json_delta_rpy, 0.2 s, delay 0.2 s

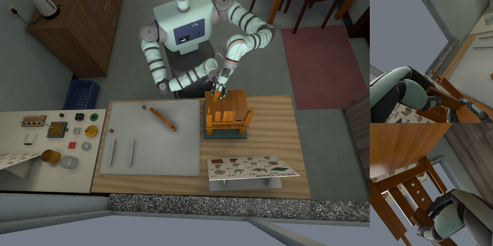R 525 -4 1116, 78 -62 10, 63 77 -12, 25, tips 12 17 105, 18 54 105, 3 54 105. L 528 2 1208, 0 -15 -99, -75 65 -10, 4, tips 13 -31 104, 17 -47 105, 3 -48 105. Base. Camera 979 -224 2007, -39 1 -92, 32 94 -12

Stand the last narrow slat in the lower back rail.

{"right": {"grip": 0.53, "thumb": {"thumb_x": 0.0, "thumb_y": -2.7, "thumb_z": 0.0}, "index": {"index_x": 0.0, "index_y": 7.1, "index_z": 0.1}, "middle": {"middle_x": 0.0, "middle_y": 7.4, "middle_z": 0.0}}, "left": {"grip": 0.00}}
